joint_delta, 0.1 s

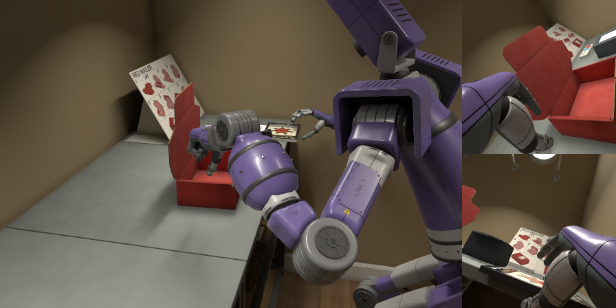R joints 49 45 14 49 133 -75 -86, 546 -449 824, 59 62 -52, 53 20 83, 68, tips 15 7 125, 21 93 126, 4 87 125, -12 88 121. L joints 23 61 32 132 77 -65 2, 459 300 964, 34 -16 -93, -84 39 -37, 21, tips 15 -22 125, 15 -73 125, 6 -44 74, -10 -40 66. Torso joints 328. Base. Camera -129 1089 1385, 51 -78 -37, -84 -54 0

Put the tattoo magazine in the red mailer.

R506499496495497500499495t500501500i500494500m500498500r500497500 L500500500500500500500501i500500500m500500500r500500500 B500500500
